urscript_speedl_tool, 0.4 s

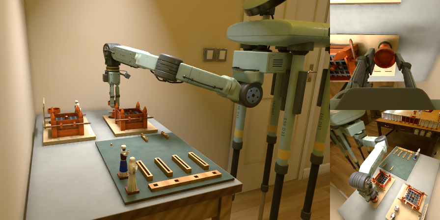R -246 285 1242, 0 100 0, -40 0 92, 52. Base. Camera 383, 1 25 97, 100 -3 0

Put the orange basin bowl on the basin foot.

speedl(in_tool([0.000, 0.001, 0.006, 0.00, 0.00, 0.00]), a=5)
rq_move(164)
set_base([0.000, 0.000, 0.000])
